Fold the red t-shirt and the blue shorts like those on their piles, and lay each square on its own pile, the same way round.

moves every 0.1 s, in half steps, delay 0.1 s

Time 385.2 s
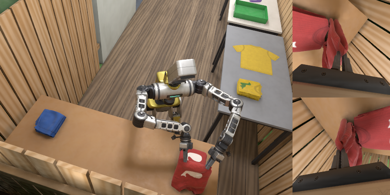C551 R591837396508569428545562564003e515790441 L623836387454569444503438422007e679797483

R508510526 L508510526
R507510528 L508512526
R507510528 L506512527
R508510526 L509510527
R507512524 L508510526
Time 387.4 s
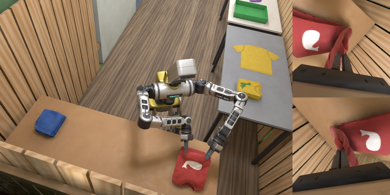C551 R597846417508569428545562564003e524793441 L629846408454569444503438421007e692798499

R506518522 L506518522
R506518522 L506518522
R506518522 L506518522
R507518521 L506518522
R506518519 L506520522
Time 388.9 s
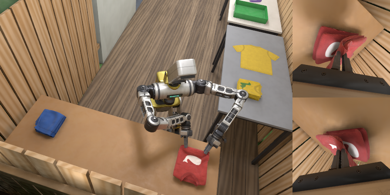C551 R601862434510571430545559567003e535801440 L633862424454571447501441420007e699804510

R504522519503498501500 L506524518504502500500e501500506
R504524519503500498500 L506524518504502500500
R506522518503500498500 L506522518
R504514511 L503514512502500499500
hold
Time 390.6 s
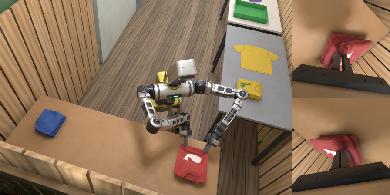C551 R603869439511573433545557569003e539806441 L635869430454573449500443418007e700806514

R504506507500498500500 L505506509
R502506508 L504506507500498500500
R502506508 L504506507
R504506507 L505506509
R504506507500500500500 L505506509
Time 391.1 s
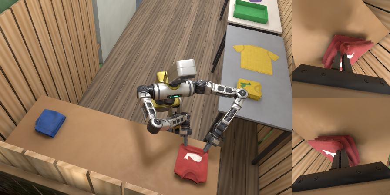C551 R604870441512573433544557570003e540807441 L636870432455573449501443418007e700806516

hold
hold
L500502500
hold
hold
R500500500500500500510 L500500500502498499504
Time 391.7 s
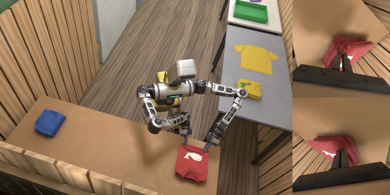C551 R604871442512573433543557570003e541807441 L637871433455573449501443418007e701807517

R500502500500500500511 L500500500502498499507
hold
R500500500500500500508 L500500500500500500507
hold
R500498500500500500506 L500500500500498500507
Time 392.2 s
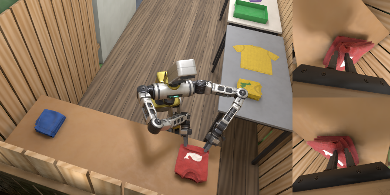C551 R604871442512573433543557570022e541807441 L637871433455573449501443418021e701807517

L500498500
R501498502500500500506 L499496503500500500506
R500496504 L500494504
R501494506 L501494506
R502492508 L502494508
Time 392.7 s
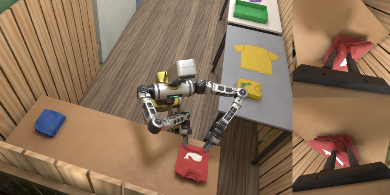C551 R604870443512573433543557570034e541807441 L637870434456573449502443418034e701807518

R502492511503498501504 L506494510502500499503
R502492515 L507492512
R500490516 L508490514502502499503
R499488519 L509488516
R499488519502500499505 L509486516
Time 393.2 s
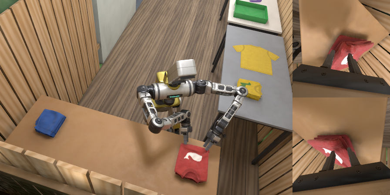C551 R604868446512574434543557571038e542806442 L639868437456574450501444417040e702807521

R499486519503498498500 L509486516504502500500
R498484517506498499503 L511486515506502499506
R498482517508498498500 L510482513508502498500
R500480516508496498504 L509478516508502498504
R500478516506496499500 L509478516506504499500
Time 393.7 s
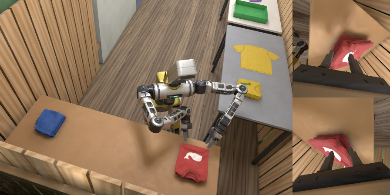C551 R604864451515577438542552574050e541805442 L641864441456577454499448414051e702807526

R498478517506498499500 L508478514506504499500
R500486512 L505486509
hold
hold
L500500500
hold
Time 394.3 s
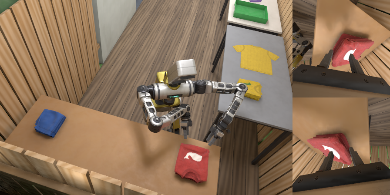C551 R604860454516579440542549576050e540803442 L643860443456579457497451413050e703806528

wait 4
R495478512506498499512 L509478508505502497512
R490456522511496498524e479476496 L517456518510504497524
R487446526511494498500e477472497 L519444521511504496500
R487448526511494498512e478474499 L521446520511504496511
R488448528513494499500e479476500 L521448520511504496500
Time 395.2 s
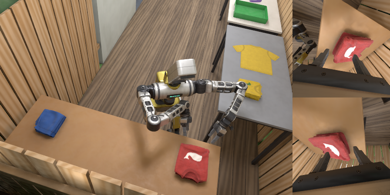C551 R602851459519582447539543581086e537799441 L646851447457583464493457410085e703804531

R487446526513496499512e479464503 L519448521511506496512
R487446526513496499500e480464505 L519446521510506494500
R490448527512496497512 L521448520510504494512
R490448527512494497500 L520448519511504496500
R489450525511494498500e481470506 L517450518511504496500
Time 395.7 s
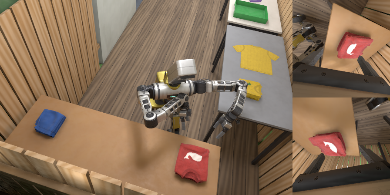C551 R599837466523588458536532587110e532791442 L652837453460588474488467406109e702801532

R492470514507498500500e488474507 L511468512
R499490505 L505490504503502498500
hold
L500502500500500500500
hold
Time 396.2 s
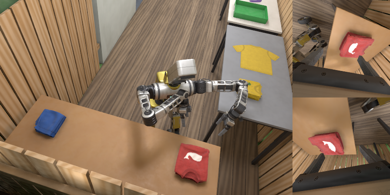C551 R598831468524590462535529589110e529787443 L654831455461590479486471405109e702799531

L500500500
hold
hold
hold
hold
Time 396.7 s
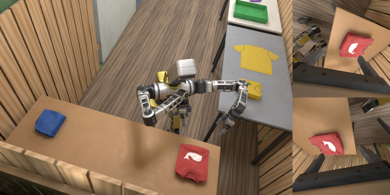C551 R598832468523590462535529589110e529787443 L654831455461589478486471405109e702799531

hold
hold
hold
hold
hold
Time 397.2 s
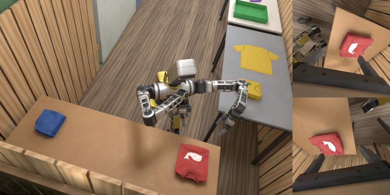C551 R598832468523590462535529589110e529787443 L654831455461589478486471405109e702799531

done
